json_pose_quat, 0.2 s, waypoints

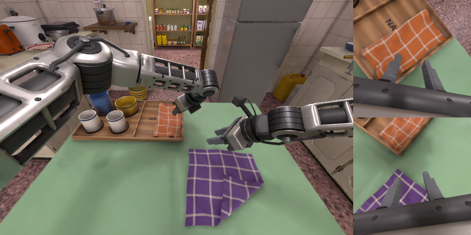R 446 -64 90, 35 57 -74, 84 -54 -1, 43. L 569 78 92, 37 43 -82, 76 -65 0, 43. Base. Camera 123 14 451, 74 13 -67, 17 -99 0
{"right": {"position": [0.446, -0.064, 0.090], "rotation": [0.177, -0.819, -0.447, -0.313], "gripper": 0.043}, "left": {"position": [0.569, 0.078, 0.092], "rotation": [0.121, -0.868, -0.398, -0.271], "gripper": 0.043}, "base": [0.000, 0.000, 0.000]}

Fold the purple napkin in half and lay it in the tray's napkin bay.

{"right": {"position": [0.443, -0.075, 0.089], "rotation": [0.184, -0.807, -0.473, -0.302]}, "left": {"position": [0.558, 0.074, 0.091], "rotation": [0.126, -0.859, -0.421, -0.263]}}
